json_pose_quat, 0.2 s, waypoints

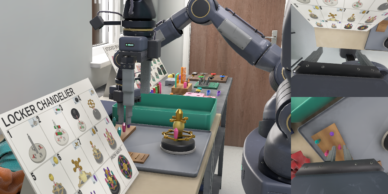R 600 -245 59, 0 0 -100, -93 37 0, 23. L 400 280 281, 0 0 -100, 0 -100 0, 110. Base. Camera 167 1071 461, 26 -94 -22, -96 -27 2
{"right": {"position": [0.600, -0.245, 0.059], "rotation": [0.002, 0.561, -0.828, 0.000], "gripper": 0.023}, "left": {"position": [0.400, 0.280, 0.281], "rotation": [0.000, 1.000, 0.000, -0.001], "gripper": 0.110}, "base": [0.000, 0.000, 0.000]}

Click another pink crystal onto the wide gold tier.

{"right": {"position": [0.601, -0.244, 0.043]}}
